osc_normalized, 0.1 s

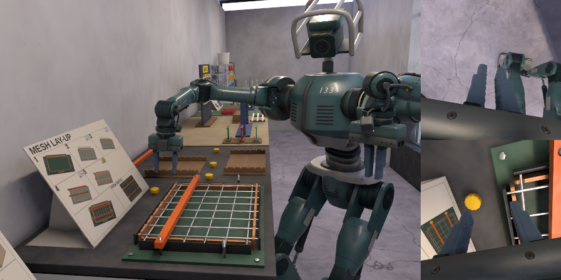R 558 -271 86, 6 -6 -100, -70 71 -9, 52. L 328 340 164, 0 0 -100, 0 -100 0, 13. Base. Camera 1089 728 436, -58 -79 -22, -80 60 -5

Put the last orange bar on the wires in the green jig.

[-0.039, -0.141, -0.003, -0.010, -0.011, -0.006, 0.06, 0.000, 0.000, 0.000, 0.000, 0.000, 0.000, 0.76, 0.000, 0.000, 0.000]
